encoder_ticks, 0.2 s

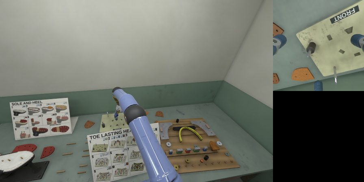R joints -17 62 -4 48 -4 73 -16, 666 130 129, -1 -14 -99, 85 52 -8, 118, tips 0 -67 147, 58 33 147, -58 34 146. Torso joints 584. Base. Camera 28 137 807, 82 -14 -56, -16 -99 0
1859,2750,2005,2593,2000,2880,1871,118,0,-67,147,58,33,147,-58,34,146,584,0,0,2048

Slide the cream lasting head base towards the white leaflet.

1856,2813,2003,2522,2003,2884,1889,118,0,-67,147,59,33,147,-59,33,147,584,0,0,2048
